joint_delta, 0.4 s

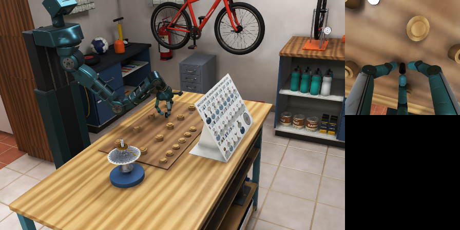R joints -29 33 99 36 -106 139, 462 278 38, 0 0 -100, -3 -100 0, 29, tips 0 -23 152, 20 11 152, -20 11 152. Torso joints 590. Base. Camera 1486 -1037 849, -53 72 -45, 82 57 -7

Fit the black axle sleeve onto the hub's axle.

R500501497504498493489t500506500i495497500m505497500
